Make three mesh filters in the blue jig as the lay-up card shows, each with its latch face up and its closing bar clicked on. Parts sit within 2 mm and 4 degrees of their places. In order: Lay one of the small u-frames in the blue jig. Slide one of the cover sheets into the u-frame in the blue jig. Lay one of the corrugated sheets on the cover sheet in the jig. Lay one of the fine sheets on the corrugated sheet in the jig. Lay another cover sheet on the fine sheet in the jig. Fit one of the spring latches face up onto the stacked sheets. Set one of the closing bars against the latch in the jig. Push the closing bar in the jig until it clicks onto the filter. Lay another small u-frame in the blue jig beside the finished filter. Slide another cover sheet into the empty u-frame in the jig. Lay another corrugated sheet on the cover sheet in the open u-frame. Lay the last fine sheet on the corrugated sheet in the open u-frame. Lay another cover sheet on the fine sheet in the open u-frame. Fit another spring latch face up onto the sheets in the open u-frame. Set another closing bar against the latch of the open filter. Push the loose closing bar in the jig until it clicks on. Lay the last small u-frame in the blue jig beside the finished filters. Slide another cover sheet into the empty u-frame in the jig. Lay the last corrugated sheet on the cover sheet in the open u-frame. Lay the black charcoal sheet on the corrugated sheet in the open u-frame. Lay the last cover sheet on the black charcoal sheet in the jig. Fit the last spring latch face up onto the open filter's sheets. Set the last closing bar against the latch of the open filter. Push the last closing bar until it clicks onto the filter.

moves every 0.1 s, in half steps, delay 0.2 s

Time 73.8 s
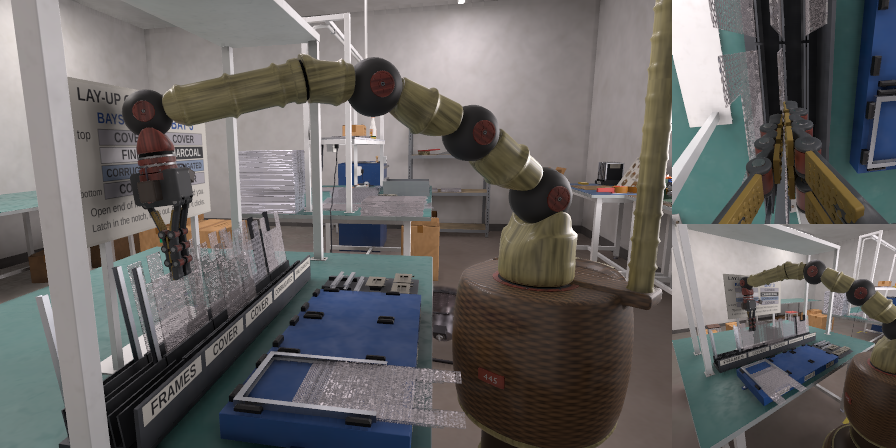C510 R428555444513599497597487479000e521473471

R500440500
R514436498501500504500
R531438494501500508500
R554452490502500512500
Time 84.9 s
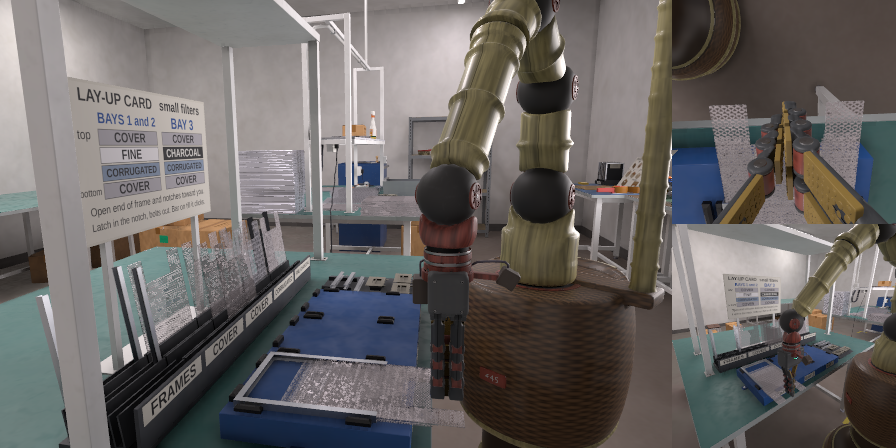C510 R536589398503600500479501402000e581443454

R445498514
R449498517
R453498517
R458496514
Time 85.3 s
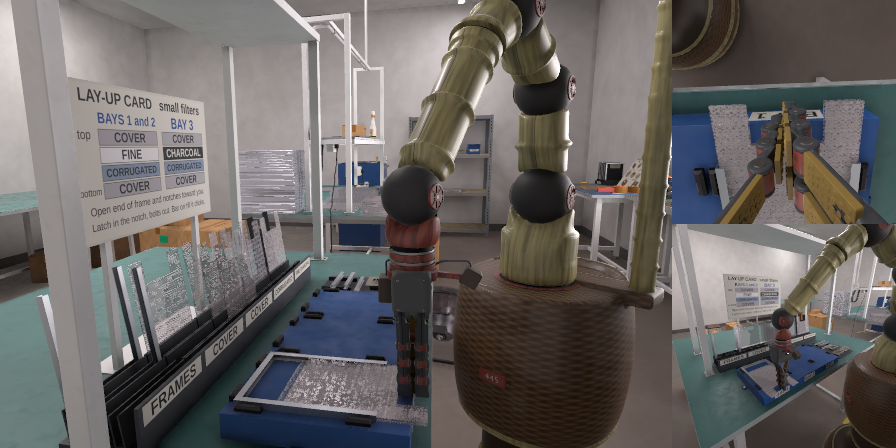C510 R526589400503600500479501402000e576445454

R464496509
R469496508
R475496504
R481498505
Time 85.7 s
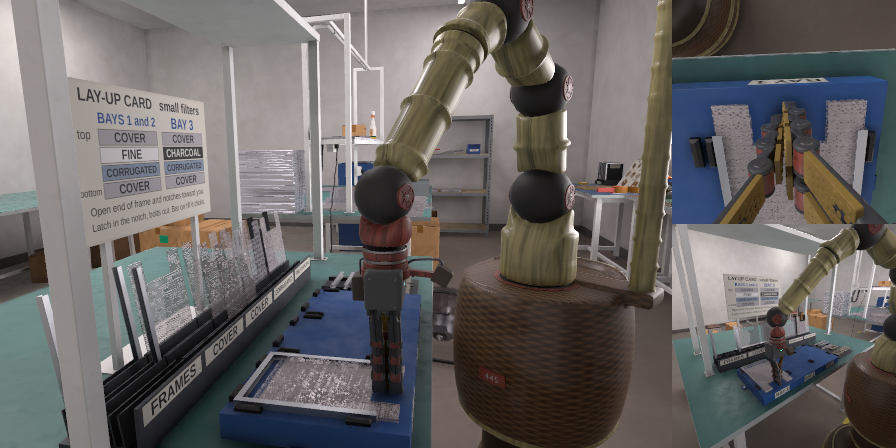C510 R518589402502600500479501402000e572446454

R485498506
R485496506
hold
hold
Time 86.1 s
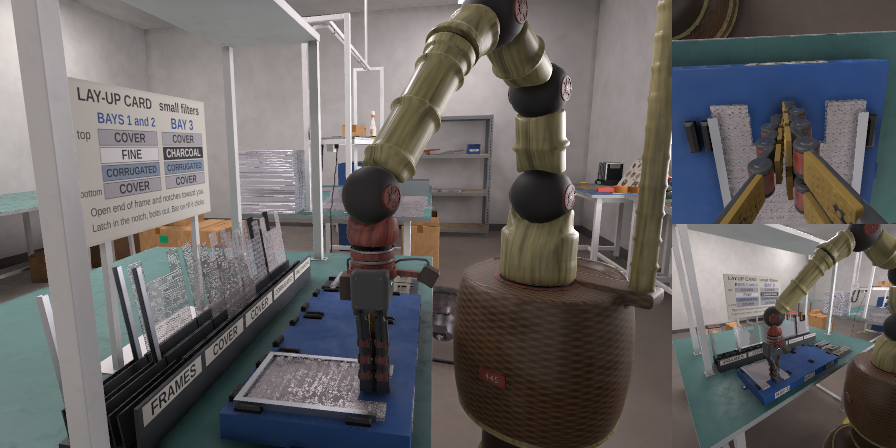C510 R514589403502600500479501402000e570447454

hold
hold
R500498502
R498498502
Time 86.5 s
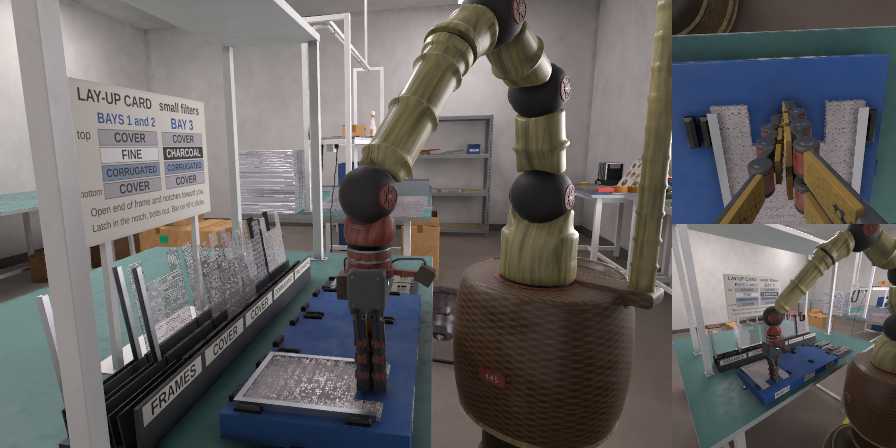C510 R514589403502600500479501402000e570447454

R493498503
R491496505
R493496505
R495496503
hold
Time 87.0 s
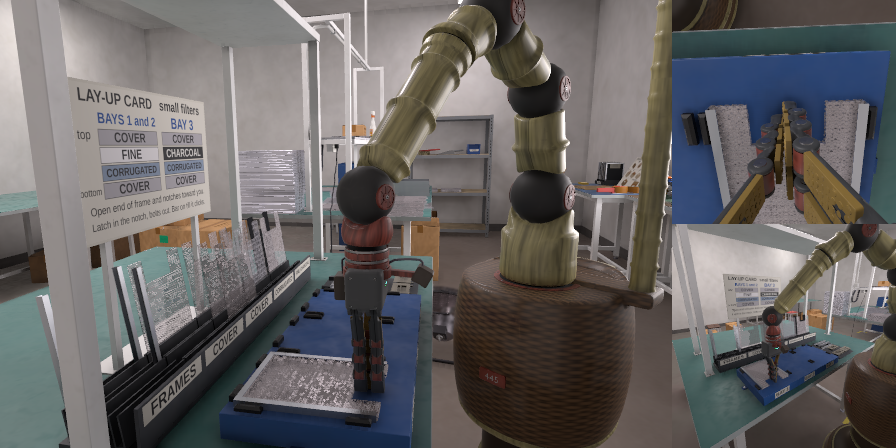C510 R512589403502600500479501402000e569447454

hold
hold
R510490501
R518480499
R520458499
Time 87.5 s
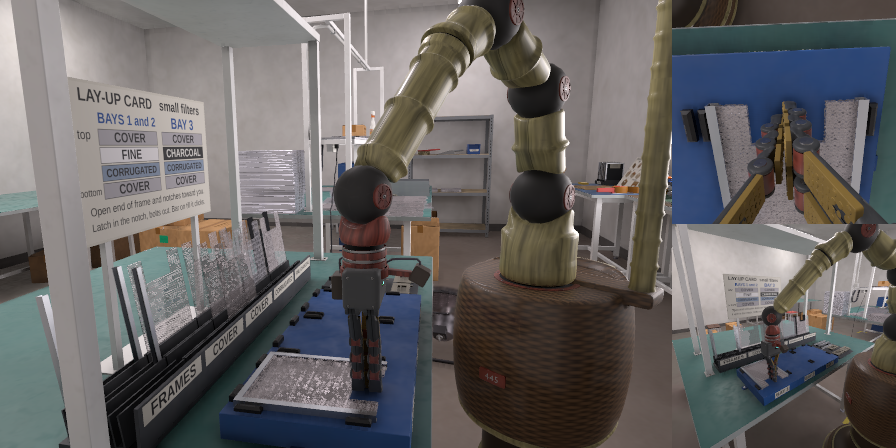C510 R512588403502600500479501402000e569447454

R513440508500496500500
R506442539500482500500
R503460575500466500510
R503480606500450500507
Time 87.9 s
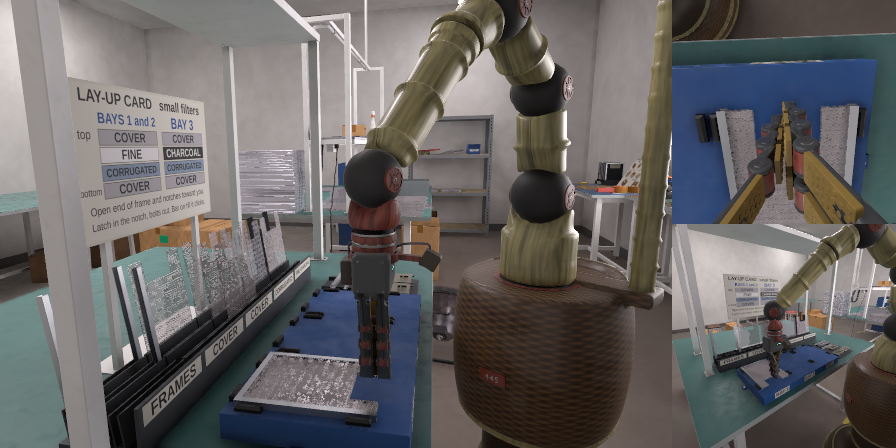C510 R515580404502600500482500402000e575441459

R500492621500442500500
R499496629500438500500
R499498631502436500507
R501498632502436502500
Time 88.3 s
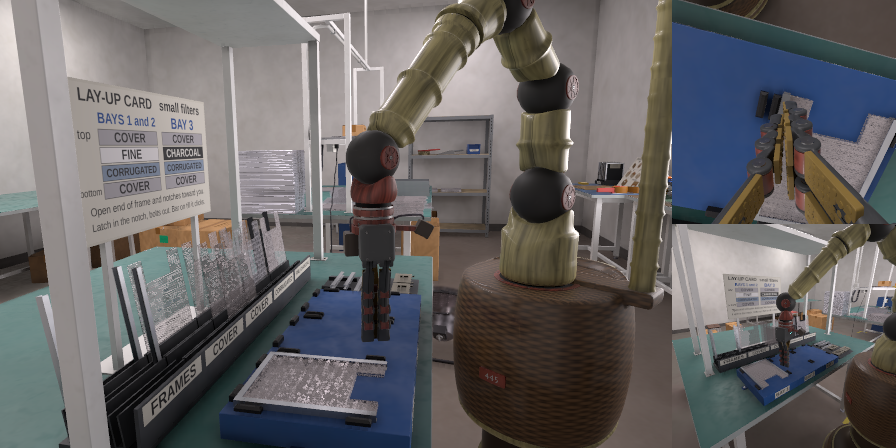C510 R516576429502600500524499403008e580436472

R501498632502436502500
R501498632502436502500
R501500632502438500507
R503500632504440501500
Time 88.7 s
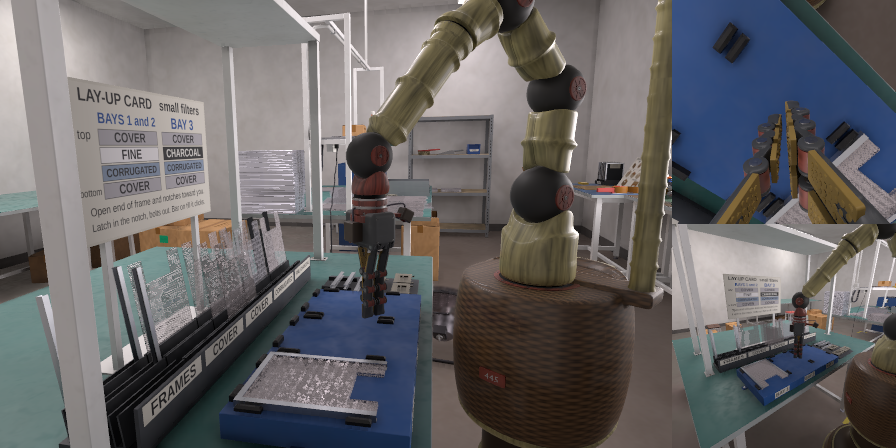C510 R516576453501600499561499421005e586433483

R505500630504444503500
R509502631504452503500
R513502631504460501500
R517504630504468501500
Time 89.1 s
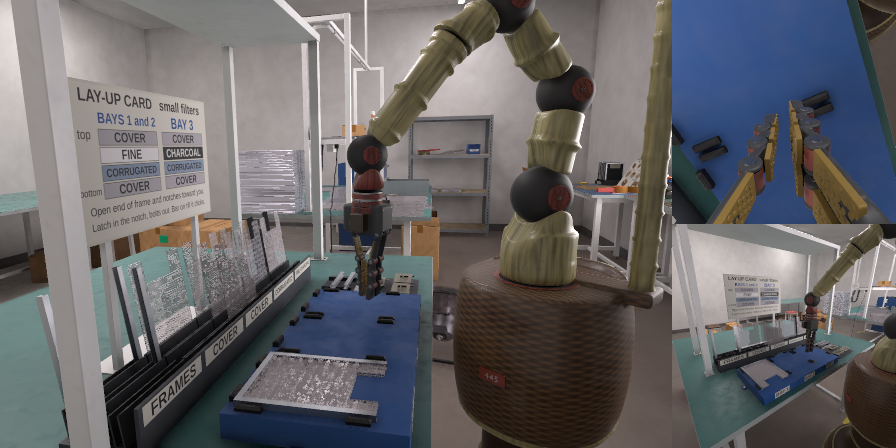C510 R518577484500600499590499456011e590432492

R520506628504474501500
R526508629504480501500
R528510629504486501500
R530510626
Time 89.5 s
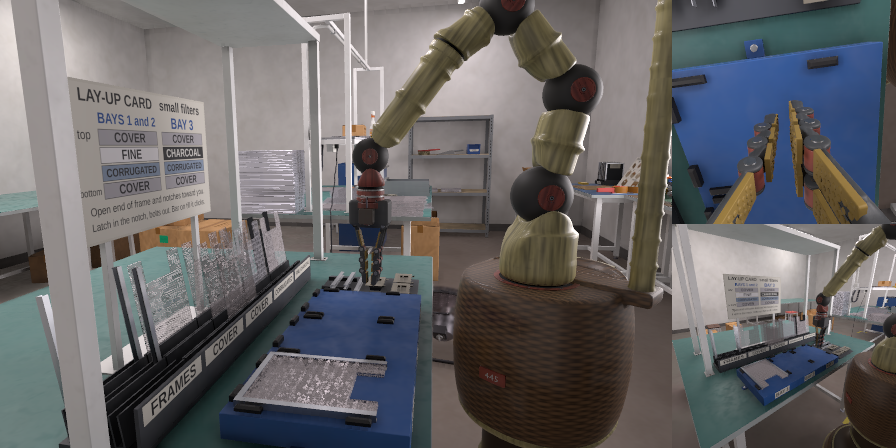C510 R522578511500600499597500476011e592432498

R531510618504498501500
R530510601
R524508584
R517504561
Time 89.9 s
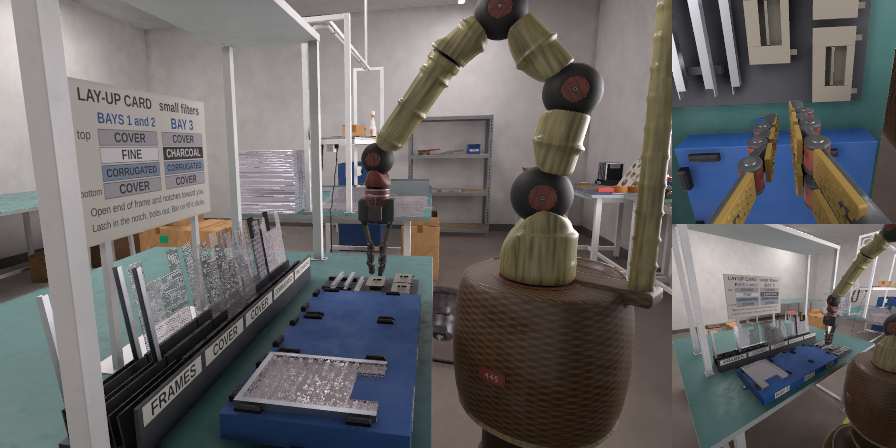C510 R528581533499600499598500479011e591433506

R512502542
R507500521502500498500
hold
hold
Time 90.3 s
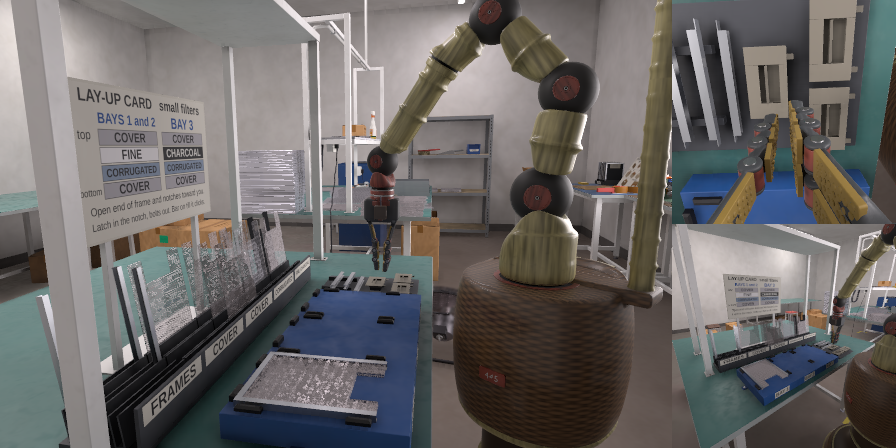C510 R531582544500600499598500479011e590433509

hold
hold
hold
hold
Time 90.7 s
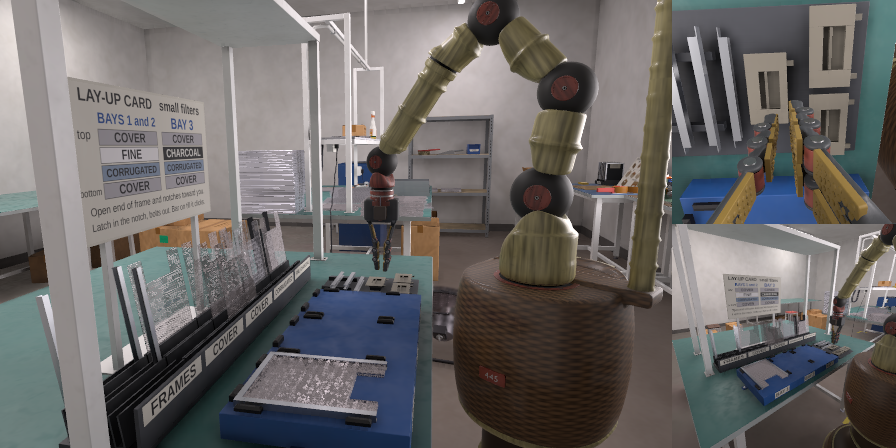C510 R531582545500600500598500479011e590433509

R504498499
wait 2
R502496500
hold
R503504507
R506518517
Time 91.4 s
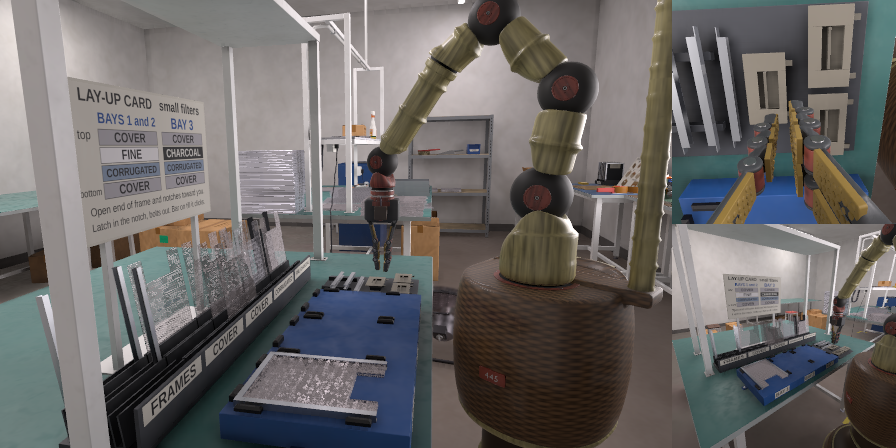C510 R531582545500600500598500479011e590433509

R508528525
R508530525
R508526517
R505522507
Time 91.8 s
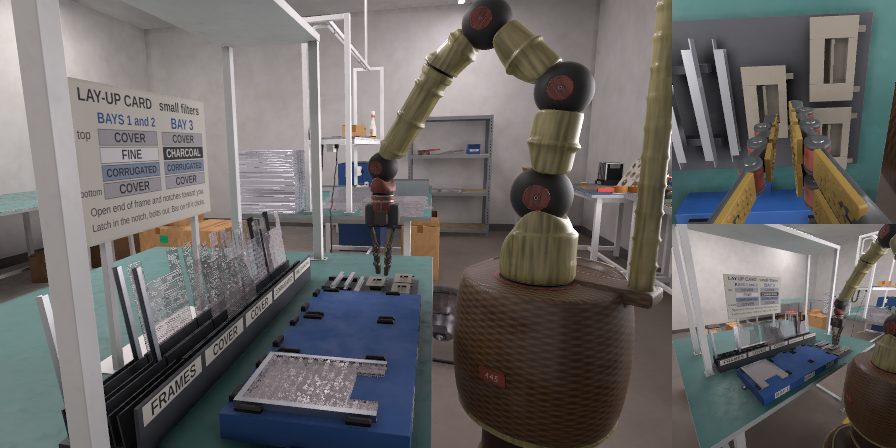C510 R532588549500600499598499479011e586436513

R504520503
R502520500
R502514500
hold
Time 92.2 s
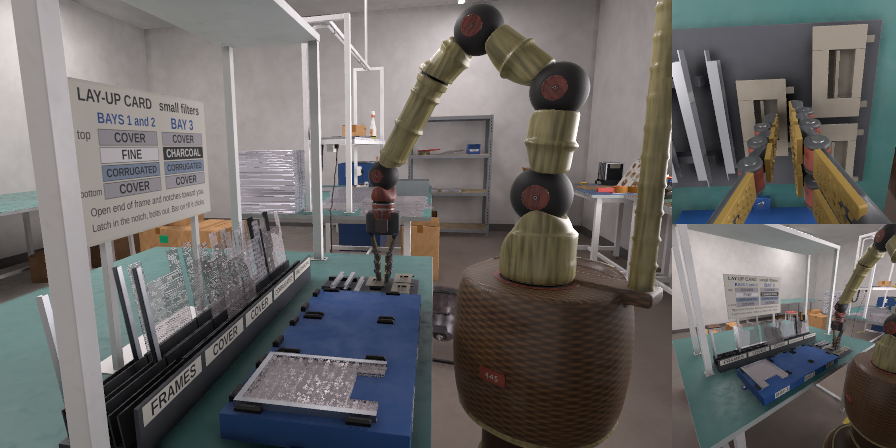C510 R533593550500600500598499479011e583438516

R502498500502500502503
R502498498502502502489
R502498498500502500500
hold
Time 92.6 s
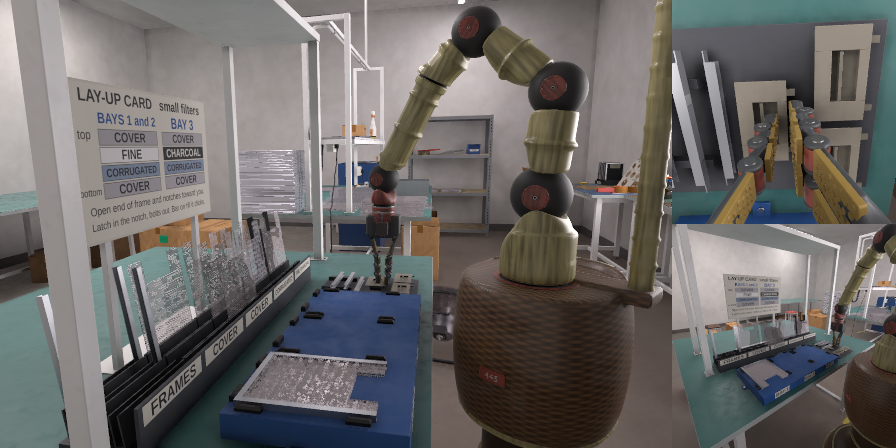C510 R533594550499600500598501478012e583439516

hold
hold
hold
hold
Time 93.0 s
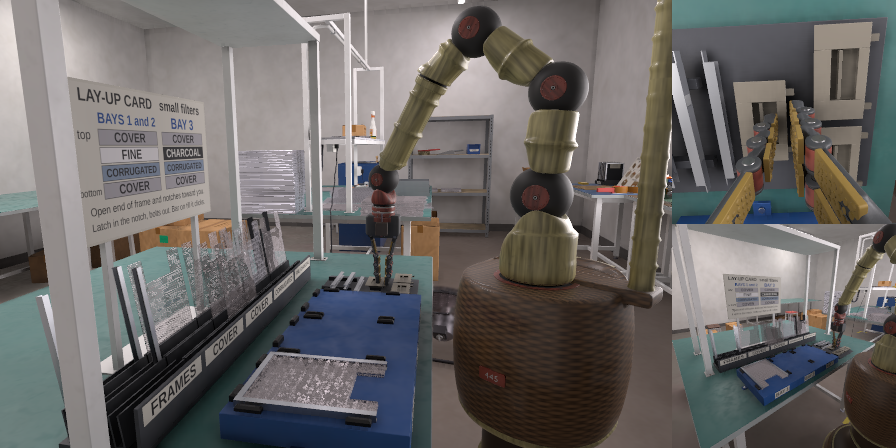C510 R533594550500600500598500478008e582439516

hold
hold
hold
hold
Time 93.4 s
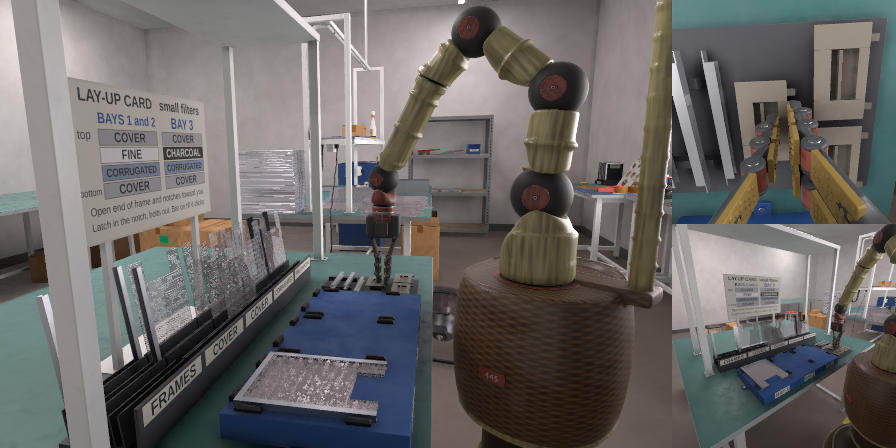C510 R533594550500600500598500478007e582439516

hold
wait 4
R502480500
R502460498
R501434492
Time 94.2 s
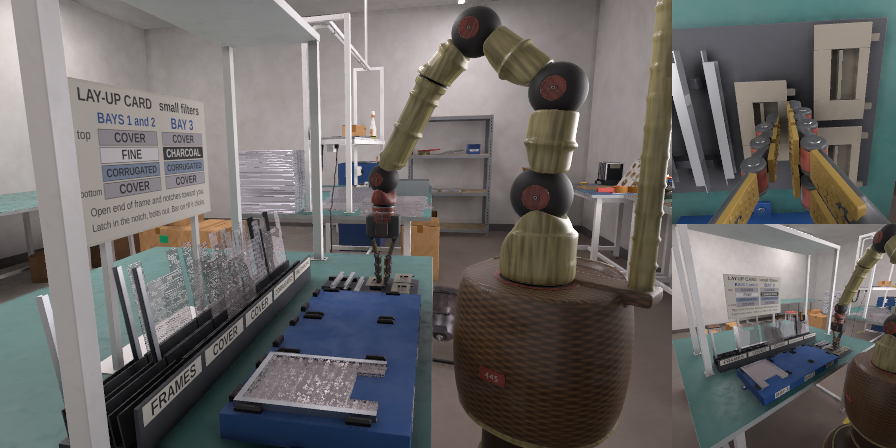C510 R533594550500600500598500478007e583438516

R497424479
R482442443
R472472403
R463492377
